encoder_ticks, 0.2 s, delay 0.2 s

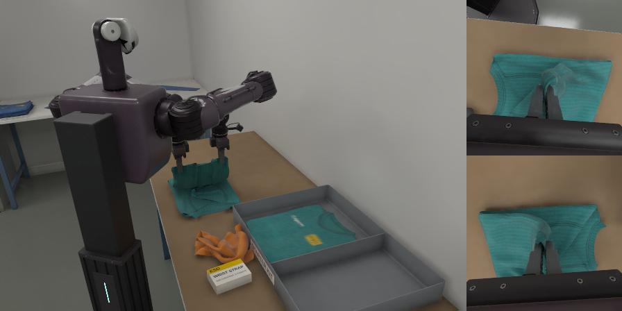R joints 102 35 -115 99 -68 5 26, 492 -152 965, 4 3 -100, -79 -61 -5, 5. L joints 102 9 -111 108 -70 4 136, 371 -10 965, 3 3 -100, 79 61 5, 4. Torso joints 795. Base. Camera -890 -731 1645, 86 32 -40, 33 -94 -5
3209,2445,738,3178,1276,2109,2347,5,3211,2145,786,3282,1248,2091,3594,4,795,0,0,2048

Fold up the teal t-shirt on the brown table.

3208,2441,738,3173,1276,2110,2346,0,3210,2147,785,3280,1249,2091,3591,0,795,-24,-18,2049
